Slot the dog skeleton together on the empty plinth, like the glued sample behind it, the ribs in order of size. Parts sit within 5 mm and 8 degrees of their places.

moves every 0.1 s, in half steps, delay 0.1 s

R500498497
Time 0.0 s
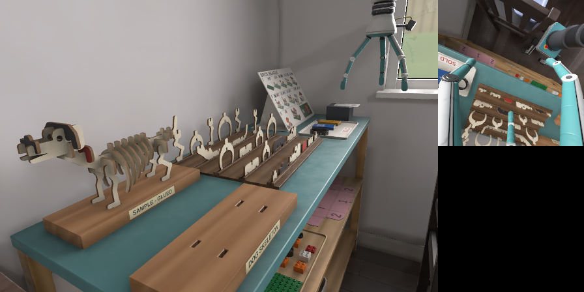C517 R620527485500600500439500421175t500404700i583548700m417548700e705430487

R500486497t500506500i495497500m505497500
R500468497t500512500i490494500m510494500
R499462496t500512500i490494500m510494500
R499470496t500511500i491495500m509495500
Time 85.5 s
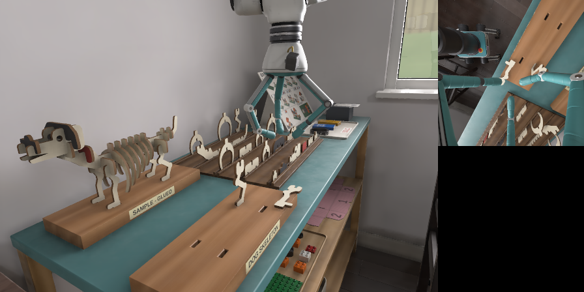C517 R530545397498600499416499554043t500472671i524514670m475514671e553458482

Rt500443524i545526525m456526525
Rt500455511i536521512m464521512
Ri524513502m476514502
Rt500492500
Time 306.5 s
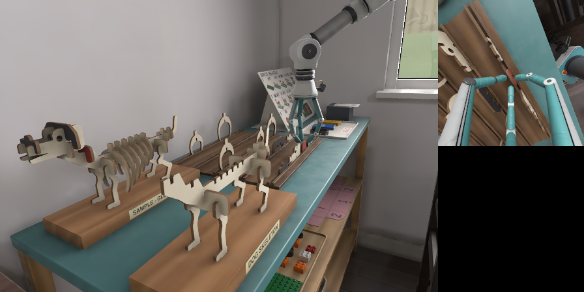C517 R568572495501600500497500400022t500482700i515508699m485508699e640448505

hold
R502504496
hold
hold
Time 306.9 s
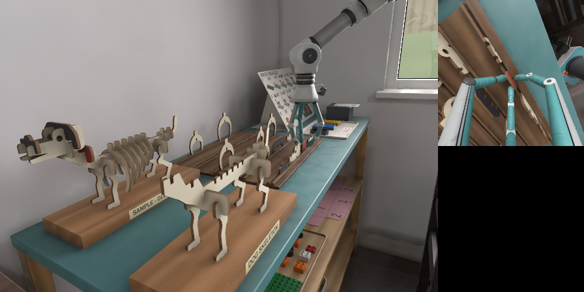C517 R568575495501600500497500400022t500482700i515508699m485508699e639448506

hold
hold
hold
hold
R499498496
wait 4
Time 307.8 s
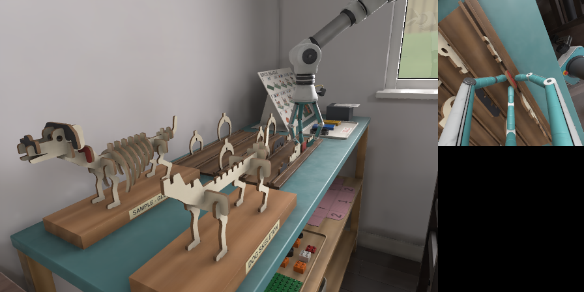C517 R568575495501600500497500400022t500482700i515508699m485508699e639448506

Rt500507500i488493499m506497500
hold
Ri490495499
Rt500503499i491496498m503499500
Rt500505499i486494496m505499500
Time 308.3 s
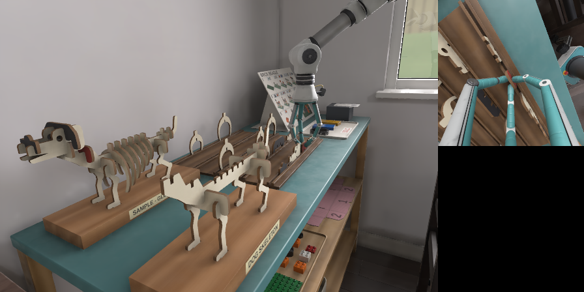C517 R568575495501600500497500400010t500487700i508504700m489506700e639448506

Rt500507498i482491493m506499499
Rt500508497i479489490m508499498
Rt500508497i479488490m509499497
Rt500509497m509500496
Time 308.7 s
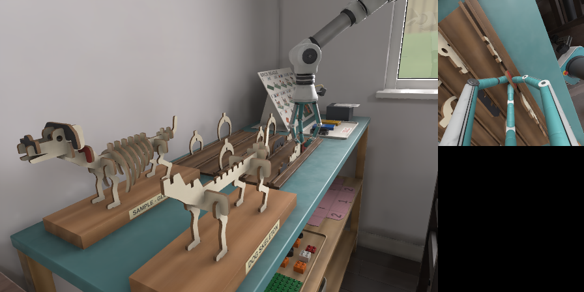C517 R568575495501600500498500400008t500488700i507504700m489505700e639448506

hold
hold
R500476497
R495452494
